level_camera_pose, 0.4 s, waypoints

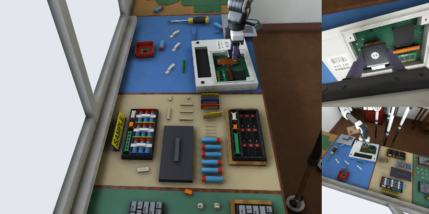R 243 841 1180, -1 100 1, -1 1 -100, 54. Base. Camera 1679, -5 69 72, 100 8 0
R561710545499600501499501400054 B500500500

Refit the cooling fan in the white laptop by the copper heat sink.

R564714524499600500498500400044
